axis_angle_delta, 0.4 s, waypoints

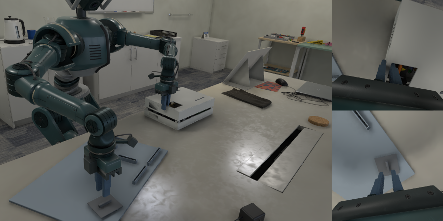R 457 -582 72, 0 1 -100, 88 -48 0, 21. L 447 15 93, 0 -1 -100, 41 91 -1, 12. Base. Camera 766 -1111 578, -25 88 -40, 95 30 7

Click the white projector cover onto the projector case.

right position: 0.0 0.0 0.0; rotation: -0.61 -0.76 -0.24 0.7
left position: 0.0 0.1 -0.3; rotation: 0.95 -0.26 0.15 0.9; gripper: 0.0
base: 0.0 0.0 0.0
